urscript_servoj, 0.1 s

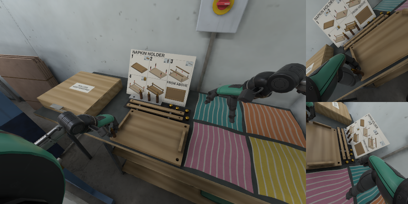R joints 103 46 -104 102 -91 45 -172, 521 -73 192, 1 -1 -100, 64 77 0, 96, tips 15 -12 123, 21 106 124, 4 106 125, -13 107 122, -28 104 102. L joints -37 43 25 134 40 -59 17, 346 348 55, 1 -3 -100, -100 0 -1, 10, tips 15 -35 124, 23 -60 125, 7 -60 125, -10 -43 56, -22 -42 51. Torso joints 287. Base. Head 22 38. Camera 115 32 548, 68 30 -67, 37 -93 -3
servoj([1.8030, 0.8041, -1.8122, 1.7877, -1.5851, 0.7792, -3.0085]) # right
rq_move(0) # right
set_thumb([0.015, -0.012, 0.123]) # right
set_index([0.021, 0.106, 0.124]) # right
set_middle([0.004, 0.106, 0.125]) # right
set_ring([-0.013, 0.107, 0.122]) # right
set_little([-0.028, 0.104, 0.102]) # right
servoj([-0.6516, 0.7440, 0.4415, 2.3362, 0.6968, -1.0251, 0.2892]) # left
rq_move(228) # left
set_thumb([0.015, -0.035, 0.124]) # left
set_index([0.023, -0.060, 0.125]) # left
set_middle([0.007, -0.060, 0.125]) # left
set_ring([-0.010, -0.043, 0.056]) # left
set_little([-0.022, -0.042, 0.051]) # left
set_torso([0.287])
set_base([0.000, 0.000, 0.0000])
set_head([0.3842, 0.6627])

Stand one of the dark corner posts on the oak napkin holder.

servoj([-0.6502, 0.7452, 0.4403, 2.3347, 0.6978, -1.0263, 0.2894]) # left
rq_move(221) # left
set_thumb([0.015, -0.033, 0.124]) # left
set_index([0.023, -0.062, 0.125]) # left
set_middle([0.007, -0.062, 0.124]) # left
set_ring([-0.010, -0.044, 0.056]) # left
set_little([-0.021, -0.041, 0.051]) # left
set_base([0.000, 0.000, 0.0002])
set_head([0.3870, 0.6598])
